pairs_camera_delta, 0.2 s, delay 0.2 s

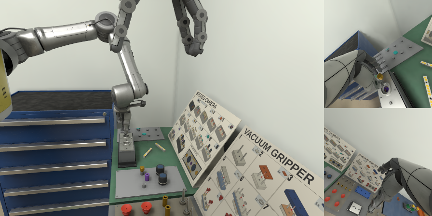R -11 -101 325, -4 94 32, 98 -2 19, 104, tips 9 -10 133, 25 112 135, 7 113 135, -11 113 131. L -173 103 972, -4 94 33, 20 33 -92, 25, tips 15 -28 134, 26 -69 135, 6 -70 135, -11 -44 69. Base. Camera 509, 4 -95 -32

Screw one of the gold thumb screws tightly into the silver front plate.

R: position x=+1 y=+0 z=+0 rotation rx=-0.1 ry=+0.0 rz=+0.1 | L: position x=+1 y=-2 z=+1 rotation rx=+1.5 ry=-42.9 rz=-14.8 grip=-3 thumb thumb_x=+1 thumb_y=-3 thumb_z=+0 index index_x=+1 index_y=+1 index_z=+0 middle middle_x=+0 middle_y=+0 middle_z=+0 ring ring_x=+0 ring_y=+1 ring_z=+2 | base forward=+0 left=+0 turn_left=+0.0
